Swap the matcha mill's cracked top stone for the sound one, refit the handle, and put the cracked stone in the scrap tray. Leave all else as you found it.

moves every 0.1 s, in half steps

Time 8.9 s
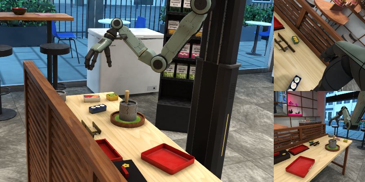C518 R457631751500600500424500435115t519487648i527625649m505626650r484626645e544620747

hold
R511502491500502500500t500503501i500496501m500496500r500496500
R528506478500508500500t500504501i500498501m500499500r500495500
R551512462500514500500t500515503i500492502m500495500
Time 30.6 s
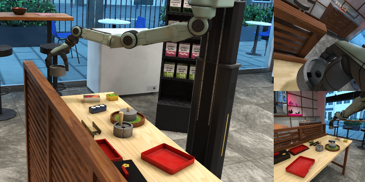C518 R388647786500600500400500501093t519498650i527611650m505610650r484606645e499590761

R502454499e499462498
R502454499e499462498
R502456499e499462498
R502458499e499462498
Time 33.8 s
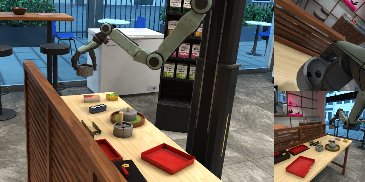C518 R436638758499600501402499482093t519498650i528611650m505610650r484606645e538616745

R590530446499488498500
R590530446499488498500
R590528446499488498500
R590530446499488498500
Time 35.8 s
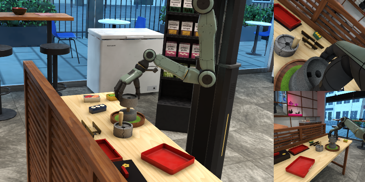C518 R501667720500600500411500455093t519498650i528611650m505610650r484606645e608631725

R499522498
R500520500
R502520499
R502522499
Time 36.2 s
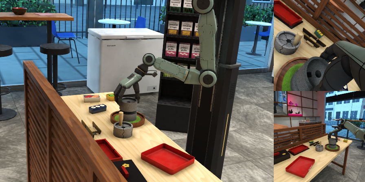C518 R501672720500600500411500455093t519498650i528611650m505610650r484606645e609630725

R500520500
R501516502
R501508502
hold
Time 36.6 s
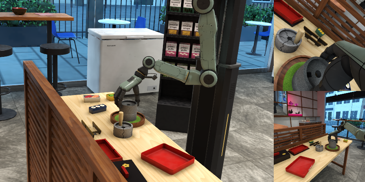C518 R501676720500600500411500455093t520498650i528610650m505610650r484606645e610630725

R500498500
hold
R500502500t500521502i499484501m501492500
Rt500507501i500495500m500497500
R500500500t500499500i500501500m500501500
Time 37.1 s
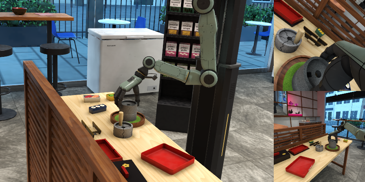C518 R501676720499600500411499455093t519498650i528611650m505610650r484606645e610630725

Rr500501500
R500498500i500501500m500501500r500502500
Rt500501500m500501500
R500496500t500499500i500503500m500503500r500504500
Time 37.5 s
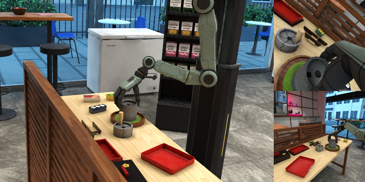C518 R501676720500600500411500455098t519495649i528613650m505612650r484607645e610630725

R500480500t500495499i500505501m500508500r500509500
R500462500t500492498i499510500m500510500r500511500
R502458499t500494499i499507500r500511500
R500462500r500508500
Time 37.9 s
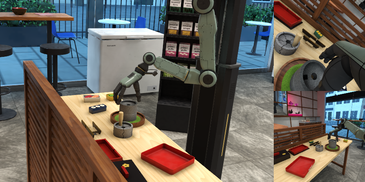C518 R501669720500600500411500455115t519488648i527623650m505621650r484619646e609631725

R500478500
Rt500501500
R500500500t500502501
hold
R499498498t500505501i500498500m500498500r500499500
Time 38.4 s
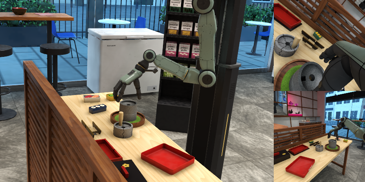C518 R501667720500600500411500455115t519489648i527623650m505622650r484623646e608631725

R497490486500502500500t500508501i500495500m500495500r500496500
R492482471500504500500t500510500i500492500m500492500r500492500
R489486446500508500500t500510500i500491500m500490500r500490500
R483494427500510500500t500510500i500491500m500489500r500490500
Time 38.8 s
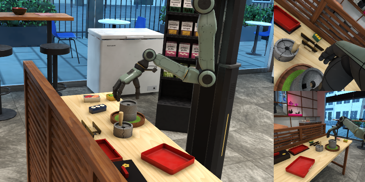C518 R500664715500600500410500457098t520499649i527615650m505615650r484617646e607631727

R481498417500512500500t500511500i500490500m500489500r500490500
R480500413498512501500t500511500i500490500m500489500r500490500
R479500411498512501500t500504500i500490500m500495500r500489500
R480498409498514501500t500503500i500496500m500495500r500495500
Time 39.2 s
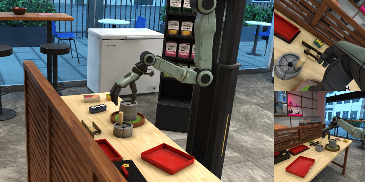C518 R495664694500600501406501467070t520512649i527601650m505601650r484602646e601632731

R481502417498512501500t500499500i501500500m500499500r500496500
R487512441498508501500t500510500i500496500m500496500
R493516468t500501500i500498500m500498500
R498508490t500503500i500498500
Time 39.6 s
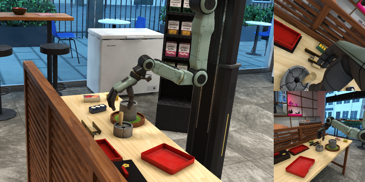C518 R493666681500600501404500473062t520517649i527598650m505598650r484598646e594632729

Rt500497500
R501500502
hold
R500506500t500503500i500497500m500497500r500497500
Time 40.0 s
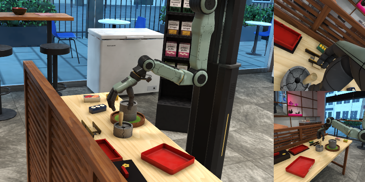C518 R492666680500600500404500473064t520515649i527597650m505597650r484598646e594632730

R500516500t500507500i500494500m500494500r500494500
R500528500t500510500i500491500m500491500r500491500
R500538500t500504500i500495500m500495500r500495500
R500540500t500504500i500494500m500495500r500495500
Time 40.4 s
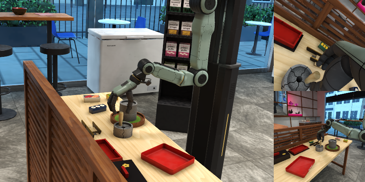C518 R492672680500600500404500473047t520523649i527589650m505589650r484590646e596632730

R500534500t500504500r500496500
R501524502t500505499i500496499
Rt499500500i500499500
R502502499t499500500m500499500
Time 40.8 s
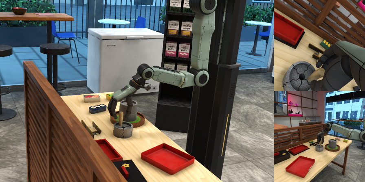C518 R492677680500600500404500473040t520527649i527585650m505586650r484586646e597632731

hold
Rt500501500
Rt500503500i500497500m500497500r500497500
Rt500506500i500494500m500495500r500494500
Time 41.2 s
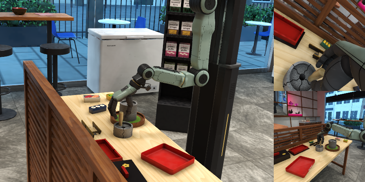C518 R493677680500600500404500473037t519528649i527584650m505584650r484584646e597632731

Ri500494500m500495500
Rt500505500i500494500m500495500r500494500
Rt500505500i500494500m500495500r500494500
Rt500505500i500494500m500495500r500494500
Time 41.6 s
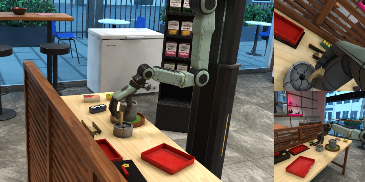C518 R493677680500600500404500473023t519534649i527576650m505577650r484576646e597632731

Rt500505500i500494500m500495500r500494500
Rt500505500i500494500m500495500r500494500
Rt500500499i500499500m500495500r500494500
Ri500500499m500495500r500494500
